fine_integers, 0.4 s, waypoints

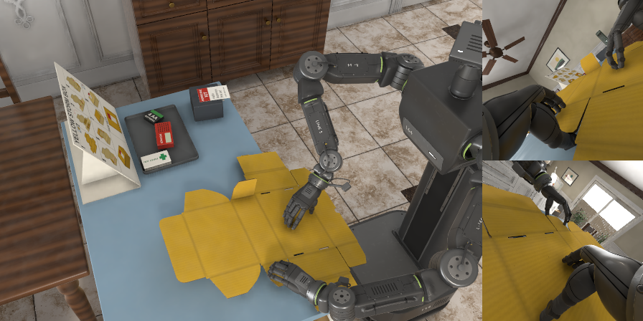R 521 12 834, 21 10 -97, 89 40 24, 81, tips 12 -11 103, 18 86 105, 3 90 105, -10 90 102, -24 88 86. L 666 174 854, 30 -53 -79, -39 68 -61, 49, tips 12 -8 105, 18 -70 106, 3 -70 105, -10 -70 102, -23 -72 92. Base. Camera 1000 731 2046, -24 -62 -74, -93 37 -1
52146,1185,83432,16284,25173,3020,8060,1206,-1127,10289,1761,8629,10515,313,9013,10500,-1050,9014,10244,-2388,8801,8568,66578,17381,85356,-7273,27292,-9388,4879,1241,-827,10454,1762,-6959,10555,345,-6974,10550,-1046,-7020,10220,-2292,-7165,9167,0,0,0

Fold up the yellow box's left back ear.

52457,1165,82538,16878,26315,286,8060,1296,-929,10364,1771,8841,10472,333,8984,10538,-1050,9028,10240,-2403,8808,8568,66745,16842,86300,-7272,27310,-9437,4783,1209,-869,10456,1763,-6923,10551,348,-7012,10568,-1046,-7056,10219,-2350,-7166,9220,5,6,1
